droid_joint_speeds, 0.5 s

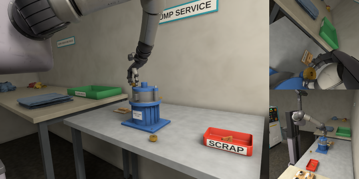R joints 118 43 42 102 140 31 127, 486 -78 201, 0 0 -100, 28 96 0, 27, tips 10 18 105, 20 57 105, 4 58 106, -8 36 47. Torso joints 823. Base. Camera -114 -596 292, 75 64 -15, 64 -76 -5

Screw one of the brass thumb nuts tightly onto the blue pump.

[-0.53, -0.52, 0.54, -1.02, 0.09, 1.63, -1.83, 0.54, 0.004, -0.007, -0.002, 0.000, 0.010, 0.000, 0.002, 0.008, 0.000, 0.000, -0.004, 0.014, 0.000, 0.000, 0.000, 0.000]
